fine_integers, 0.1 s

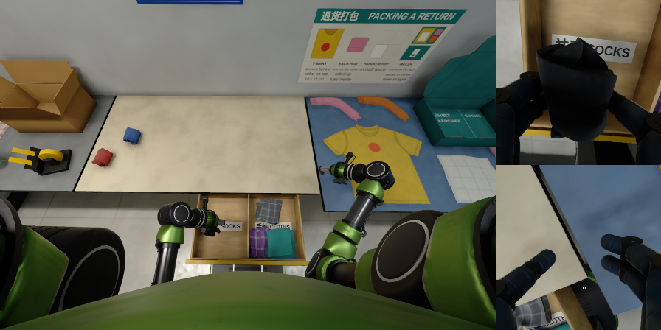R 456 -357 884, 31 0 -95, -38 -92 -12, 44, tips 0 -31 145, 12 30 147, -12 30 146. L 257 148 856, 9 1 -100, 0 -100 -1, 32, tips 0 24 145, 12 -25 147, -12 -25 147. Base. Head 0 62. Camera 95 -1 1665, 47 0 -88, 0 -100 0
45612,-35680,88447,-29776,6146,-4702,4416,0,-3148,14534,1151,2966,14661,-1152,2991,14633,25679,14806,85630,-31298,54,-1381,3189,0,2422,14511,1152,-2481,14674,-1151,-2472,14699,0,0,0,1,10835

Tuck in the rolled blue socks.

45596,-35674,88454,-29785,6146,-4701,4393,0,-3186,14534,1151,2969,14621,-1152,3002,14627,22722,13218,84199,-31394,47,-957,3080,0,2402,14503,1152,-2443,14673,-1152,-2429,14697,-15,-10,-1,28,10831
